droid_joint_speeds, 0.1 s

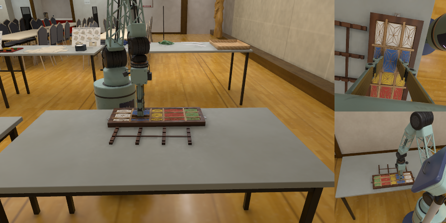R joints 18 24 140 -1 18 117, 475 -150 60, -3 0 -100, -72 70 3, 55. Torso joints 12. Base. Camera 1429 -899 585, -65 64 -41, 71 71 0

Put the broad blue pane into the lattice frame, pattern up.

[0.03, 0.00, 0.16, 0.05, -0.32, -0.08, 0.74, 0.000, 0.000, 0.000, 0.00]
